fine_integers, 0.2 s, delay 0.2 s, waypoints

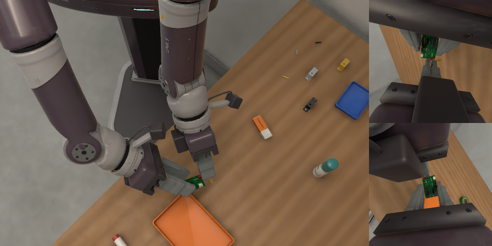R 470 197 990, 10 77 -63, 75 36 56, 34. L 440 239 983, 52 29 -81, -72 -35 -59, 5. Camera 595 224 1695, -33 -6 -94, -14 99 -1
47028,19689,98979,-11373,-23471,-11843,3408,43998,23928,98257,-21771,13439,-4085,488

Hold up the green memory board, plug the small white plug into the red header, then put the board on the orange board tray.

47110,19640,99057,-11371,-23466,-11849,2383,44002,23885,98313,-21770,13446,-4095,1488
